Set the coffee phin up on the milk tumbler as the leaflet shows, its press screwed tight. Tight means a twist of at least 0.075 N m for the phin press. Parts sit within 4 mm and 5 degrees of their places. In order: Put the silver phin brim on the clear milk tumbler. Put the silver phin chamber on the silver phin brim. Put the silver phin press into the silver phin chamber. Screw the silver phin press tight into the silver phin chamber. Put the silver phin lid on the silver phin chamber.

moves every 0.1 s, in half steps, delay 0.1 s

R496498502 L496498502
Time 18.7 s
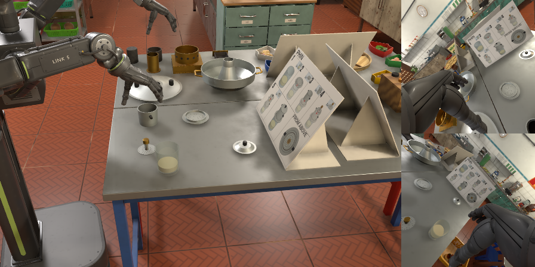C533 R462636504500600500595500532080t513490603i518589604m503590605r489590602l476588586e376599456 L468622612500600500405500468080t513510603i518411604m503410605r489410602l476412586e385576651

B500497498
B501490492
B503481483
B504471475
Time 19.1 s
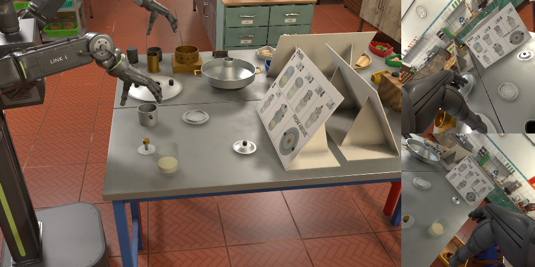C533 R461636501500600500595500530080t513490603i518589604m503590605r489590602l476588586e376599454 L469622609500600500405500470080t513510603i518411604m503410605r489410602l476412586e386576649

B504462468
B505454461
R498500494 L498498494 B505448456
B505443452
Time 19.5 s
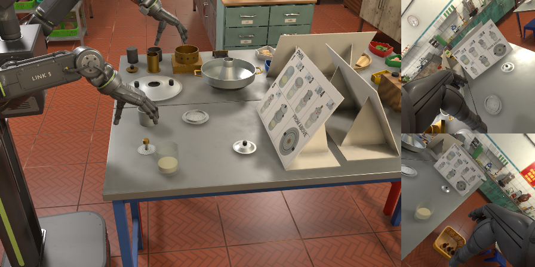C533 R461636472500600500598500520080t513490603i518589604m503590605r489590602l476588586e371599437 L480622578500600500402500480080t513510603i518411604m503410605r489410602l476412586e399576630

B506440450
B506439449
B505440449
B505442451
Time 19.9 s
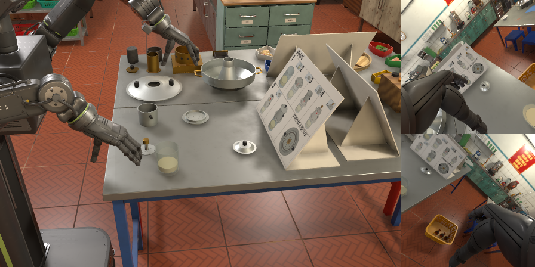C533 R454636429500600500600500505080t513490603i518589604m503590605r489590602l476588586e361599410 L489623532500600500400500495080t513510603i518411604m503410605r489410602l476412586e417576597

B506446454
B505452459
B504460465
B504468473
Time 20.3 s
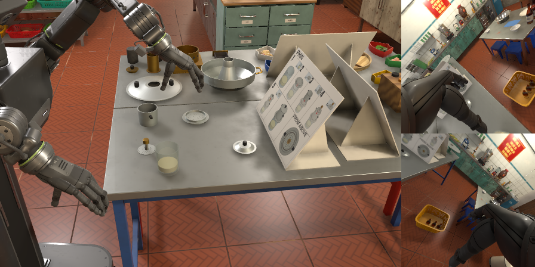C533 R443636394500600501600500492080t513490603i518589604m503590605r489590602l476588586e347599386 L491622491500600500400500508080t513510603i518411604m503410605r489410602l476412586e429576564

B503476480
B502486488
hold
hold
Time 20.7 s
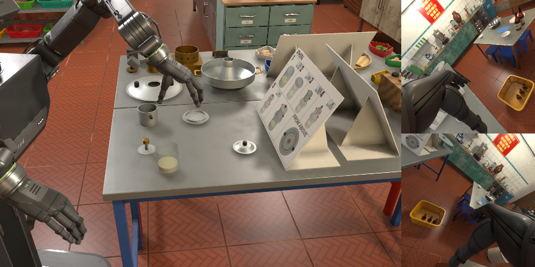C533 R437636381500600501599500487080t513490603i518589604m503590605r489590602l476588586e340599376 L490622475500600500401500513080t513510603i518411604m503410605r489410602l476412586e432576548

hold
hold
hold
hold
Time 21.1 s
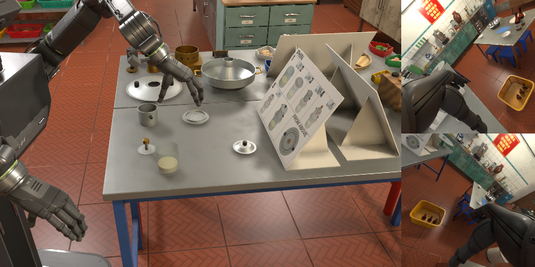C533 R438636382500600500599500487080t513490603i518589604m503590605r489590602l476588586e340599376 L490622476500600500401500513080t513510603i518411604m503410605r489410602l476412586e433576548

hold
hold
E501500
E514500
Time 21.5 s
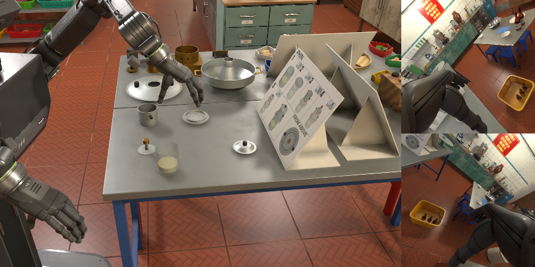C533 R438636382500600500599500487080t513490603i518589604m503590605r489590602l476588586e340599376 L490622476500600500401500513080t513510603i518411604m503410605r489410602l476412586e433576548

E542500
E575500
E599499
E604499
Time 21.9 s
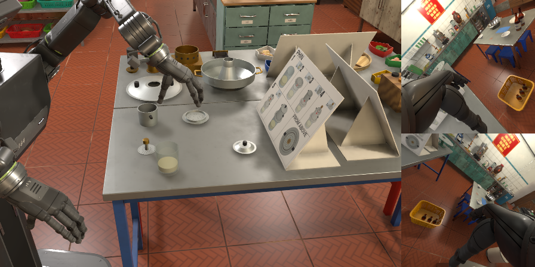C533 R438636381500600500599500487080t513490603i518589604m503590605r489590602l476588586e340599376 L490622476500600500401500513080t513510603i518411604m503410605r489410602l476412586e433576548

E587499
E554500
hold
hold
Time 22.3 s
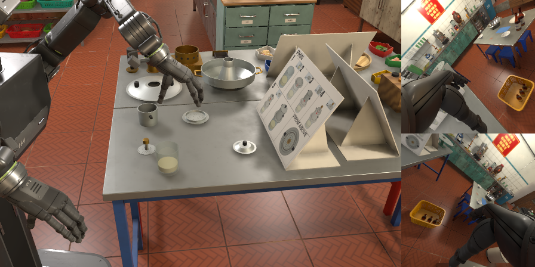C533 R438636382500600500599500487080t513490603i518589604m503590605r489590602l476588586e340599376 L490622476500600500401500513080t513510603i518411604m503410605r489410602l476412586e433576548

hold
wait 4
Lr500502500
Li501500500m501500500r500521501l501508504
Li502500500r501546487l503534504
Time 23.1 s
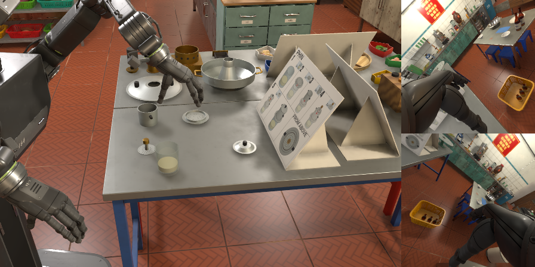C533 R438636382500600500599500487080t513490603i518589604m503590605r489590602l476588586e340599376 L490622476500600500401500513080t513510603i518411604m503410605r489411602l476412586e433576548

Lm502500500r502551465l506553486
Lr502534454l505545465
Lr501512467l503522463
Lr501502488l500503478
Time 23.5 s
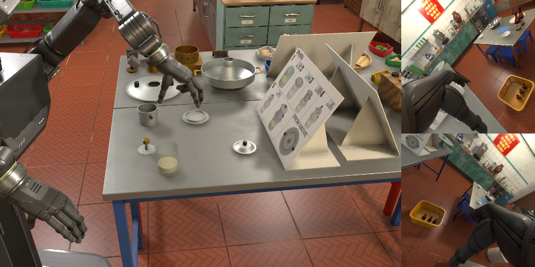C533 R438636382500600500599500487080t513490603i518589604m503590605r489590602l476588586e340599376 L490622476500600500401500513080t513510603i520411604m505410605r491466564l482468566e433576548

Lr500500498l500500493
L497500506r500500498l501500498
L499508518l500500497
L501520536
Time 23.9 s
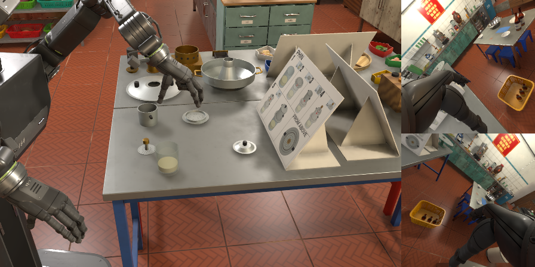C533 R438636382500600500599500487080t513490603i518589604m503590605r489590602l476588586e340599376 L490623476500600500401500513080t513511603i520411604m505410605r492466557l482468553e433576548

L503534563r500500499
L503546587
L505556604e498514587
L506560612e493518592
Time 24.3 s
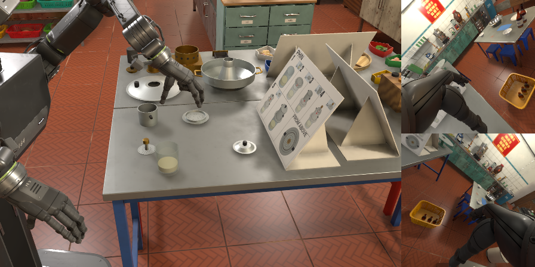C533 R438636382500600500599500487080t513490603i518589604m503590605r489590602l476588586e340599376 L491629486500600500401500513080t513511603i520411604m505410605r492467556l482468550e433577556

L505564616500500500500e490522594
L505564618e492534598
L505566620e495554604
L507566620e493566604
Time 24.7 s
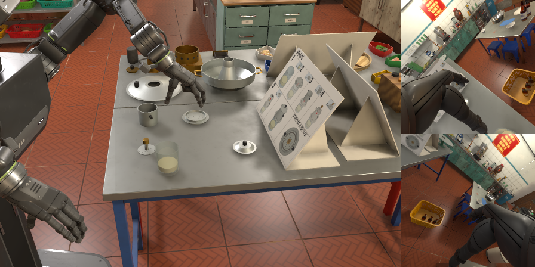C533 R437636382500600500599500487080t513490603i518589604m503590605r489590602l476588586e340599376 L492639505501600500401501513080t513511603i520411604m505410605r492467556l482468550e431580572

L507568620e491578606
L507566618e483580601
L505566618e478588598
L505566618
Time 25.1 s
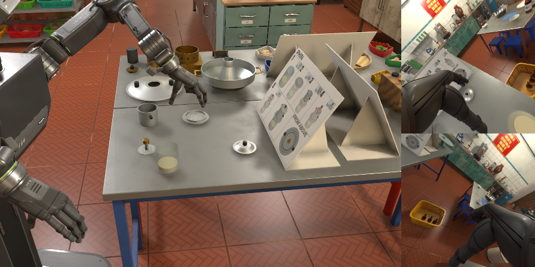C533 R438636382500600500599500487080t513490603i518589604m503590605r489590602l476588586e340599376 L494650525500600500401500513080t513511603i520411604m505410605r492467556l482468550e430592590

L507566618500500498500e459584585
L507566618e457580573
L507568618
L505566618
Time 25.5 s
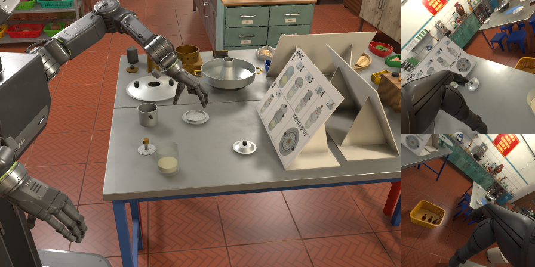C533 R438636382500600500599500487080t513490603i518589604m503590605r489590602l476588586e340599376 L495661544501600499401501513080t513511603i520411604m505410605r492467556l482468550e424606604

L505566618
L505566618
L507566618
L507566618
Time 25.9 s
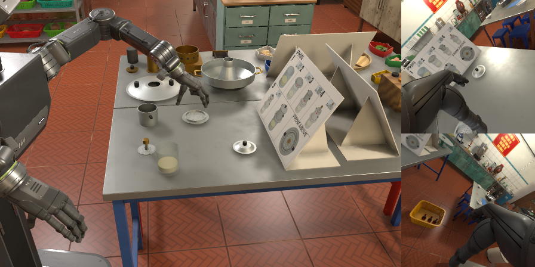C533 R438636382500600500599500487080t513490603i518589604m503590605r489590602l476588586e340599376 L496673564501600499401501513080t513511603i520411604m505410605r492467556l482468550e415617613

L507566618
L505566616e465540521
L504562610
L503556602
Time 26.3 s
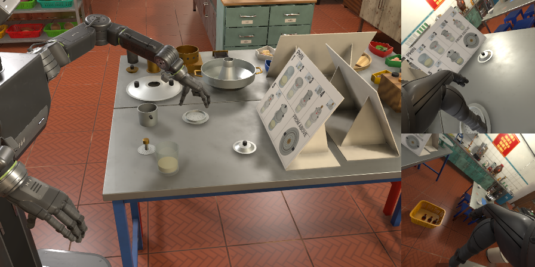C533 R438636382500600500599500487080t513490603i518589604m503590605r489590602l476588586e340599376 L498684583501600499401501513080t513511603i520411604m505410605r492467556l482468550e408624617

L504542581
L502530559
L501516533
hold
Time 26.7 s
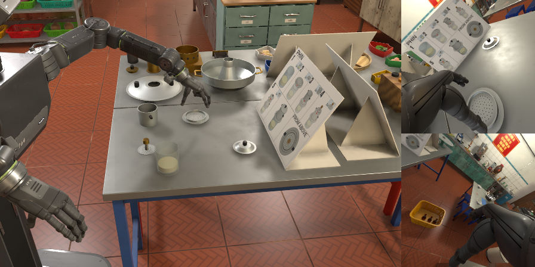C533 R438636382500600500599500487080t513490603i518589604m503590605r489590602l476588586e340600376 L498691596501600499401501513080t513511603i520411604m505410605r492467556l482468550e406627619

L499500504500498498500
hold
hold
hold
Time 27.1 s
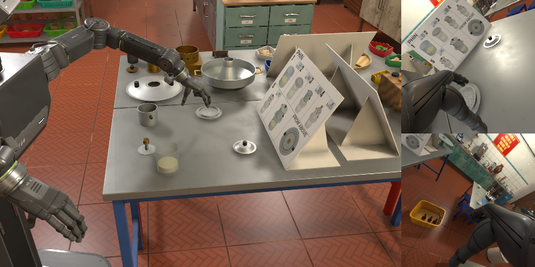C533 R438636382500600500599500487080t513490603i518589604m503590605r489590602l476588586e340600376 L499692597502600500401502512080t513511603i520411604m505410605r492467556l482468550e405627619

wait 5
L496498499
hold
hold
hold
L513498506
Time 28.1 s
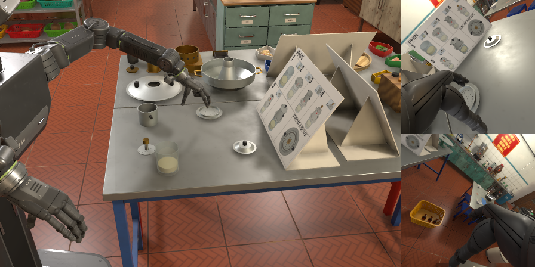C533 R438636382500600500599500487080t513490603i518589604m503590605r489590602l476588586e340600376 L498692597502600500401502512080t513511603i520411604m505410605r492467556l482468550e405627619

L528498514
L549498523500502500500
L562498529
L560498529
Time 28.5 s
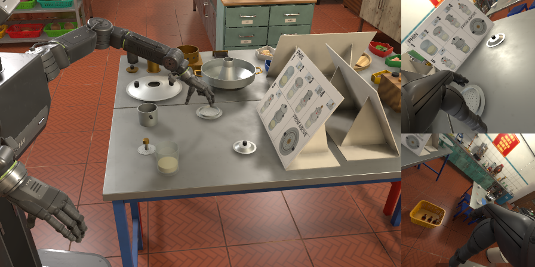C533 R438636382500600500599500487080t513490603i518589604m503590605r489590602l476588586e340600376 L504692600501600499401502513080t513511603i520411604m505410605r492467556l482468550e409627617

L549498523
L530496515
hold
L503498505
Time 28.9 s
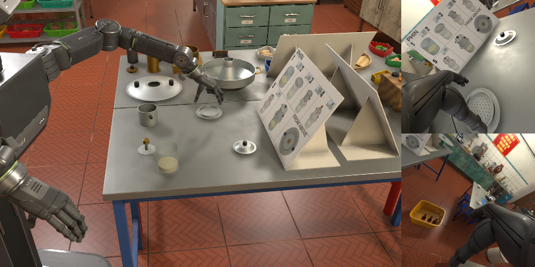C533 R438636382500600500599500487080t513490603i518589604m503590605r489590602l476588586e340600376 L512692604501600499401501513080t513511603i520411604m505410605r492467556l482468550e417627613

hold
hold
hold
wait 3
L499514504
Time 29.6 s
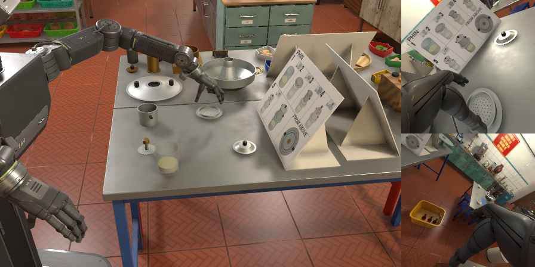C533 R438636382500600500599500487080t513490603i518589604m503590605r489590602l476588586e340600376 L512692604502600500401502513080t513511603i520411604m505410605r492467556l482468550e417627613

L501530510
L502548516
L501556518
L500554514
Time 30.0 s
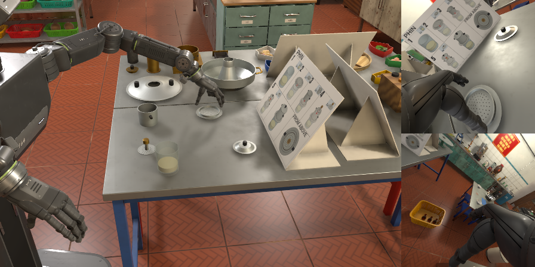C533 R438636382500600500599500487080t513490603i518589604m503590605r489590602l476588586e340600376 L513697606502600499401502513080t513511603i520411604m505410605r492467556l482468550e418629612

L499544506
L498528502e513504492
Le507500495
hold
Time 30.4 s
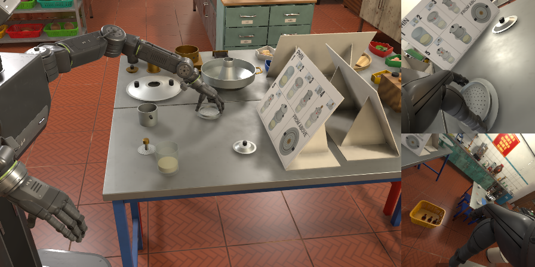C533 R438636382500600500599500487080t513490603i518589604m503590605r489590602l476588586e340600376 L513704607502600499401502513080t513511603i520411604m505411605r492467556l482468550e421632610

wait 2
Lt500497501i500505501m500503500
Lt500495501i500508501m500506500
hold
Lt500501500i500501501m500506501
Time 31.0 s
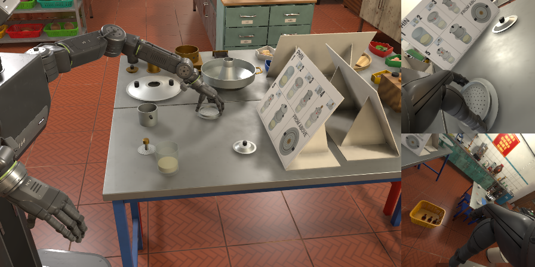C533 R438636382500600500599500487080t513490603i518589604m503590605r489590602l476588586e340600376 L513704607502600500401502513080t513510603i520414605m506411605r492467556l482468550e421632610

Lm500506501
Lm500506500
Lt500494502i500501500m500501500
Lt500488503i500502500m500501500r500500499l501499499
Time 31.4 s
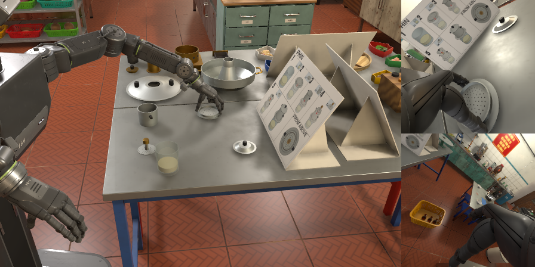C533 R437636382500600500599500487080t513490603i518589604m503590605r489590602l476588586e340600376 L513704607502600500401502513080t513512603i520414605m506416605r492467556l482468550e421632610

Lt500485504i500503501m500502501r500500497l501500498
L500500500m500503501
L500498500t500488503m500504501l501500498
Li499504501m500505501r500500498l501500498
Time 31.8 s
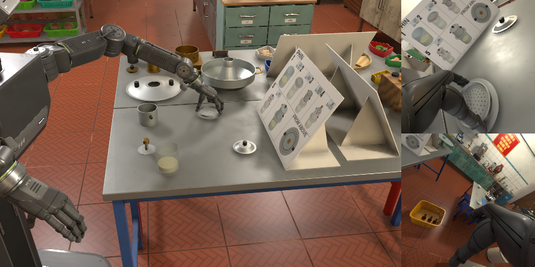C533 R437636382500600500599500487080t513490603i518589604m503590605r489590602l476588586e340600376 L513704607502600500401502513080t513509604i520414605m506414605r492467554l482467549e421632610

hold
L498496500t500490502r500500498l500500498
L498494502
L498486502i500505501m500506500r500500498l500500498
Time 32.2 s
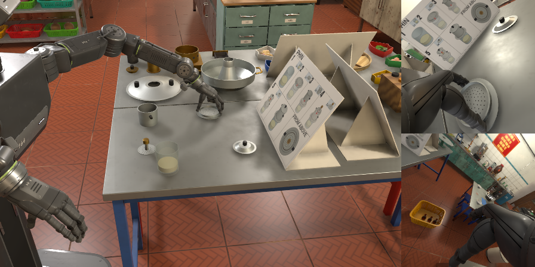C533 R438636382500600500599500487080t513490603i518589604m503590605r489590602l476588586e340600376 L513704607502600500401502513080t513508604i520414605m505414605r492467551l483467546e421631610

L496476497
L492460483
L485448463
L475444434
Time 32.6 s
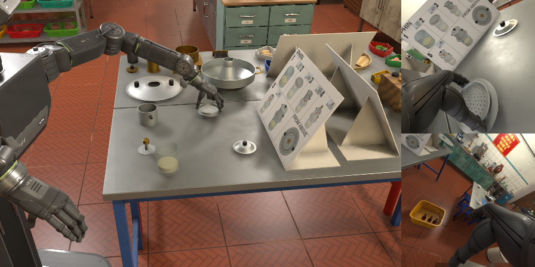C533 R438636382500600500599500487080t513490603i518589604m503590605r489590602l476588586e340600376 L512700606502600500401502513080t513509604i520415605m505415605r492467550l482467545e420630611

L465448406
L458454387
L455456378500500500500
L453458376
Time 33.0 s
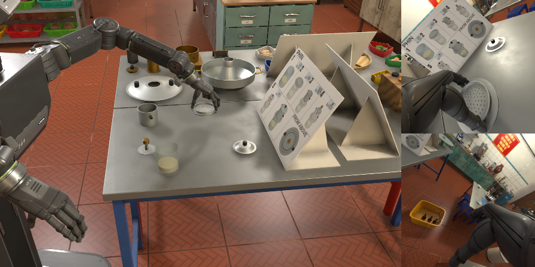C533 R438636382500600500599500487080t513490603i518589604m503590605r489590602l476588586e340600376 L507691591502600500401502513080t513509604i520415605m505415605r492467550l482467545e415626614

L455458376
L455458376
L453460376
L453458376
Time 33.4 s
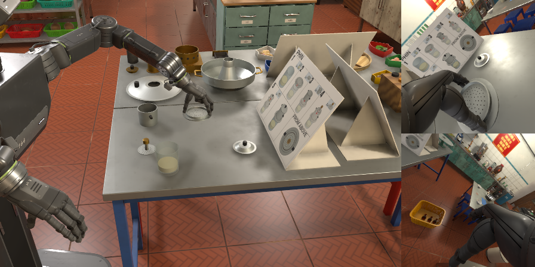C533 R438636382500600500599500487080t513490603i518589604m503590605r489590602l476588586e340600376 L500685570502600500401502513080t513509604i520415605m505415605r492467550l482467545e414624614

L453460376
L455458376e545474466
L455460378e550466459
L453466376
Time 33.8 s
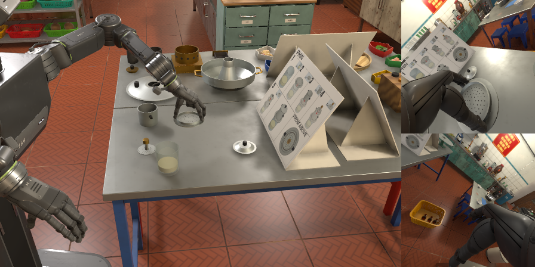C533 R438636382500600500599500487080t513490603i518589604m503590605r489590602l476588586e340600376 L493678549502600500401502513080t513509604i520415605m505415605r492467550l482467545e420621611

L453474378
L455486380e564474433
L459496391e561472430
L466502412
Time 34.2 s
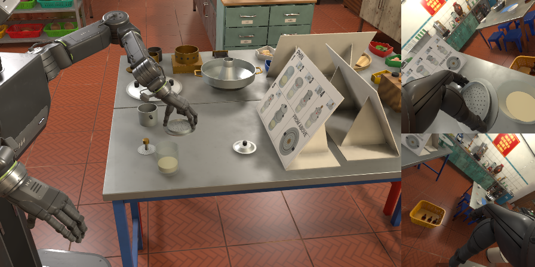C533 R438636382500600500599500487080t513490603i518589604m503590605r489590602l476588586e340599376 L486674529502600500401502513080t513509604i520415605m505415605r492467550l482467545e429616602

L475504436
L483504463
hold
hold
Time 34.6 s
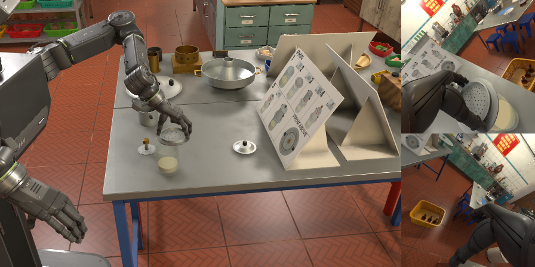C533 R438636382500600500599500487080t513490603i518589604m503590605r489590602l476588586e340599376 L482675518502600500401502513080t513509604i520415605m505415605r492467550l482467545e436613593

Lt500491502i499505501r500499499l500499499
hold
hold
hold
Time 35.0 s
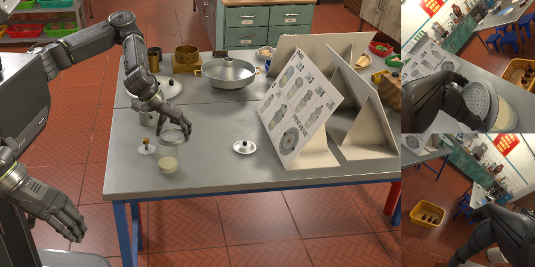C533 R438636382500600500599500487080t513490603i518589604m503590605r489590602l476588586e340599376 L482675518502600500401502513080t512509604i520415605m505415605r492466549l482466544e437613593

Lr500499499l500499500
L498500502
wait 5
L499500504
hold
hold
L498498502
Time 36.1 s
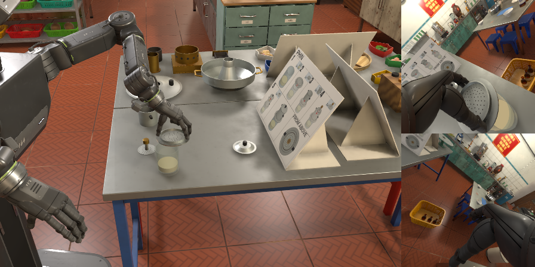C533 R438636382500600500599500487080t513490603i518589604m503590605r489590602l476588586e340599376 L482675518502600500401502513080t512509604i520415605m505415605r492465548l482465544e437614593

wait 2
L489508494502500500500
L478518487504500499500
L470528482506500499500
L468532481506500499500
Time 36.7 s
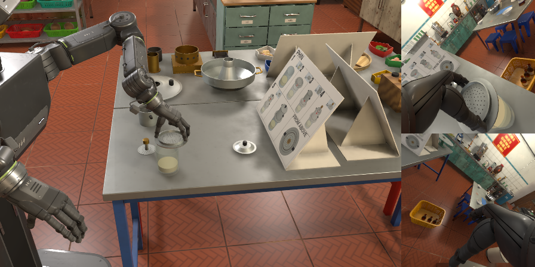C533 R438636382500600500599500487080t513490603i518589604m503590605r489590602l476588586e340599376 L480677517502600501401502513080t512509604i520415605m505415605r492465548l482465544e438614592

L476532486
L485528494
L494518499
hold
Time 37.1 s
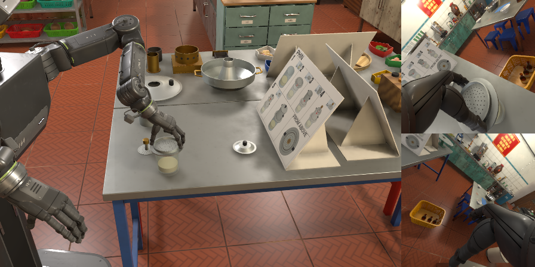C533 R438636382500600500599500487080t513490603i518589604m503590605r489590602l476588586e340599376 L477682515502600504401502513080t512509604i520415605m505415605r492465548l482465544e440616589

hold
hold
Lt499489503i499506502m501506501r499499500
Re505518491 Lt499483503i499509502m501509500
Re509536483 Lt500479503i499511502m501510500
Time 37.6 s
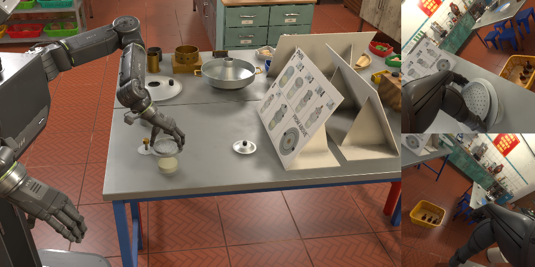C533 R438636382500600500599500487080t513490603i518589604m503590605r489590602l476588586e340599376 L477683515502600504401502513080t512509604i520415605m505415605r492465548l482465544e440617589

R499500504502500500500e511544479 L498500502t500486503i499508502m500507501
R506506515506498499500e519540481 Lt500496501i500502500m500502500
R515514533514496500500 Lt500501500i500499500m500499500
R526526556524494499500 Lt500502500i500498500m500498500
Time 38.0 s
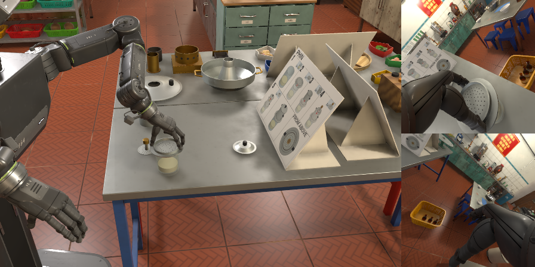C533 R438636382500600502599500487080t513490603i518589604m503590605r489590602l476588586e341605373 L477683515502600504401502513080t512509604i520415606m506415605r491464548l482465544e440617589

R537536576534494501500 L498496502t501502499i500498499m500498500
R543544591540492500500 L498478502t501502499m500497500
R548548600544492500500 L497462510i500498499e489476508
R549548604546492501500 L489450535500498500500t500501500
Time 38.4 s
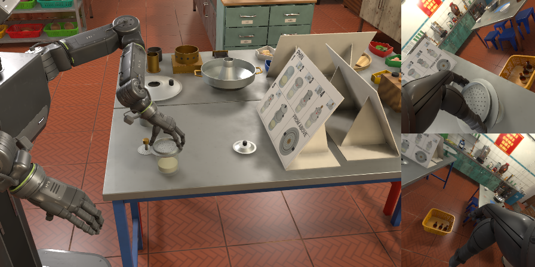C533 R443642393499598518600503491080t513490603i518589604m503590605r489590602l476588586e349613369 L477682515502600504401502513080t512512602i520415606m506412605r491464548l482465544e440616589

R549546608548492501500 L478452566t500500501r501502502l500500501
R550544612549492499500 L467466598498496502500t500499501i500496499r500502503l500500503
R550544614549492499500 L460482622498496502500r500501502l500502504
R550542616549492499500 L456494633498496502500r500500502l500501503
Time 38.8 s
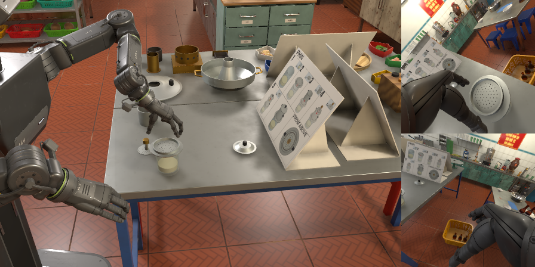C533 R452650412497590544600505497080t513490603i518589604m503590605r489590602l476588586e362630366 L474675523502600503401502512080t512512603i520415606m506411605r492466550l482465545e433613597

R548540616548492501500 L456500637500496502500t500499500i500498499r500499503
R547538618546494501500 L456504637500494502500l500500501
R547538618546494501500 L454506635r500499503l500500501
R547538620549494499500 L454512635500496502500r500500502
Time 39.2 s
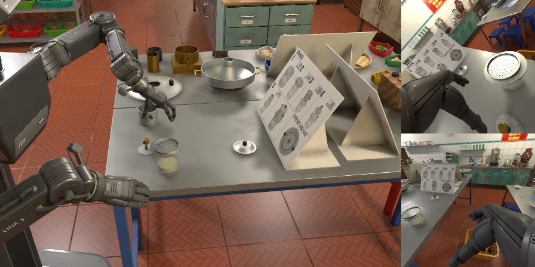C533 R460656432494574566600506503080t513490603i518589604m503590605r489590602l476588586e376648370 L467674545501600502400501510080t512511603i520413605m506411605r492466553l481467548e411621616

R545536620549494499500 L454516635500496502500l501500501e334578541
R545536622549496499500 L456522633498494502500e337580523
R545534622549496499500 L457528631r500501501e346578504
R547534622549496499500 L458532621500494502500l500500501
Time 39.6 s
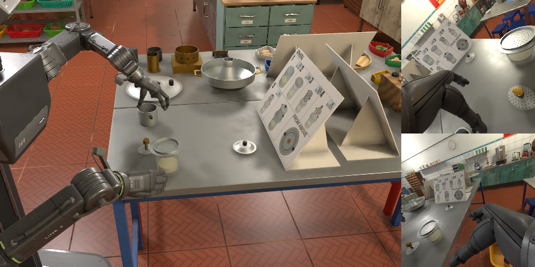C533 R468662452490553584600505508080t513490603i518589604m503590605r489590602l476588586e387664379 L460676568501600501400501507080t512511603i520415605m506411605r492466555l482467549e384634624

R545536620546494501500 L462532610
R544534616544496500500 L469526588500496500500
R541532605540496500500 L476520565
R532526586535498499500 L486510538500498500500
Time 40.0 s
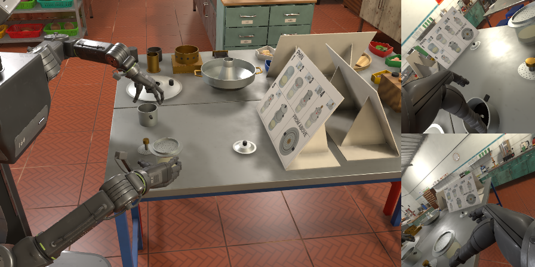C533 R476667473487529595599502513080t513490603i518589604m503590605r489590602l476588586e396678394 L454682586500600500400500505080t512511603i520415605m506411605r492466556l482467550e363642622

R521520562524498499500
R511512534514500500500
hold
hold
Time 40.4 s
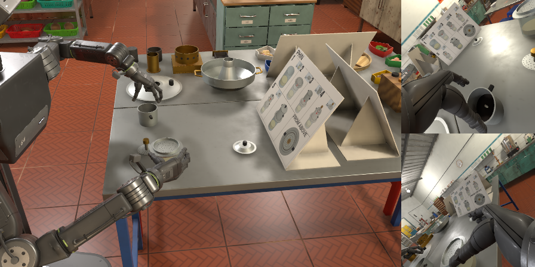C533 R480670485485513598599500515080t513490603i518589604m503590605r489590602l476588586e400685406 L452683591500600500400500504080t512511603i520414605m506411605r492466556l482467550e359643621

hold
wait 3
R499498496 L499498496
R497498495
hold
